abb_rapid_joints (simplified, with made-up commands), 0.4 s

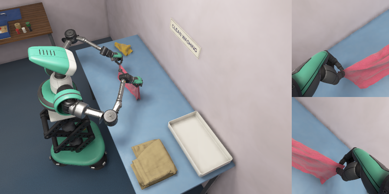R joints 87 45 -69 104 53 -75 49, 600 -123 970, 9 1 -100, 98 15 9, 0, tips 16 41 123, 16 56 124, 7 45 63, -10 43 56, -22 42 51. L joints 121 56 -108 116 59 -71 76, 562 190 971, 10 1 -99, -98 -16 -10, 0, tips 15 -40 123, 17 -53 124, 7 -45 63, -10 -43 56, -22 -42 51. Torso joints 206. Base. Camera 124 -1248 2320, 28 57 -77, 91 -42 2
T_ROB_R: MoveAbsJ [87.2,45.0,-69.2,104.3,52.6,-74.7,48.6], v10, fine, tool0;
T_ROB_R: g_MoveTo 0.0;
T_ROB_R: Set_thumb [15.6,41.2,122.8];
T_ROB_R: Set_index [16.4,55.5,124.2];
T_ROB_R: Set_middle [6.5,45.3,62.6];
T_ROB_R: Set_ring [-10.1,43.1,55.9];
T_ROB_R: Set_little [-21.8,41.9,51.1];
T_ROB_L: MoveAbsJ [120.6,55.7,-107.6,115.7,58.8,-70.7,76.4], v10, fine, tool0;
T_ROB_L: g_MoveTo 0.0;
T_ROB_L: Set_thumb [15.5,-39.8,122.8];
T_ROB_L: Set_index [16.9,-52.7,124.1];
T_ROB_L: Set_middle [6.7,-45.2,62.6];
T_ROB_L: Set_ring [-10.3,-43.1,56.0];
T_ROB_L: Set_little [-21.9,-41.8,51.2];
Set_torso [205.8];
Set_base [0.0,0.0,0.0];

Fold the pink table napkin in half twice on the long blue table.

T_ROB_R: MoveAbsJ [89.2,39.6,-67.9,92.3,55.2,-68.8,37.6], v150, fine, tool0;
T_ROB_R: g_MoveTo 0.2;
T_ROB_R: Set_thumb [19.6,69.4,108.0];
T_ROB_R: Set_index [22.3,26.3,108.0];
T_ROB_R: Set_middle [6.5,45.0,63.1];
T_ROB_R: Set_ring [-10.2,43.4,55.7];
T_ROB_R: Set_little [-21.2,41.1,51.4];
T_ROB_L: MoveAbsJ [123.0,52.1,-108.3,112.6,57.8,-73.2,80.6], v80, fine, tool0;
T_ROB_L: Set_thumb [19.6,-68.7,108.0];
T_ROB_L: Set_index [22.7,-24.0,107.5];
T_ROB_L: Set_middle [6.7,-44.6,62.9];
T_ROB_L: Set_ring [-10.7,-42.7,55.8];
T_ROB_L: Set_little [-21.2,-41.1,51.7];
